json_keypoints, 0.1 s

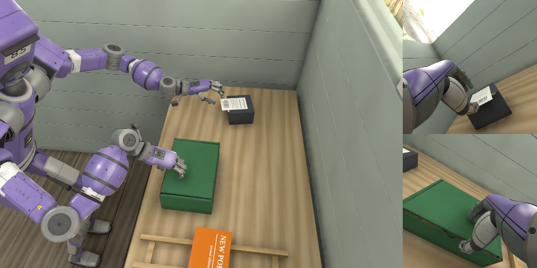R 565 -28 107, 10 12 -99, 100 -3 9, 55, tips 15 12 124, 21 82 125, 4 83 125, -12 83 122. L 696 362 114, 70 11 -71, -69 -17 -70, 34, tips 15 -22 124, 21 -71 125, 4 -71 125, -12 -71 121. Base. Camera 761 -643 984, -9 67 -74, 99 12 -1
{"right": {"points": [553.4, -42.3, 225.9, 527.6, -27.0, 103.7, 602.6, -29.1, 110.8], "thumb": [15.2, 11.9, 124.2], "index": [21.2, 82.0, 125.5], "middle": [3.9, 82.5, 125.5], "ring": [-12.4, 83.3, 121.6]}, "left": {"points": [612.1, 348.8, 199.2, 676.9, 357.6, 95.0, 714.3, 366.8, 133.1], "thumb": [15.1, -22.2, 124.1], "index": [21.0, -71.3, 125.4], "middle": [4.0, -71.5, 125.1], "ring": [-12.2, -71.5, 121.4]}, "base": [0.0, 0.0, 0.000]}

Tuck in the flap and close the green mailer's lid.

{"right": {"points": [555.8, -42.3, 220.7, 527.4, -27.0, 99.2, 602.1, -28.9, 104.6], "thumb": [15.3, 11.6, 124.2], "index": [21.2, 82.5, 125.5], "middle": [3.6, 80.3, 125.4], "ring": [-12.4, 82.8, 121.6]}, "left": {"points": [612.3, 351.0, 196.8, 676.9, 363.0, 92.7, 714.6, 370.8, 131.3], "thumb": [15.7, -21.9, 124.3], "index": [21.2, -71.1, 125.4], "middle": [4.0, -71.4, 125.3], "ring": [-12.2, -70.8, 121.6]}, "base": [0.1, 0.2, 0.000]}
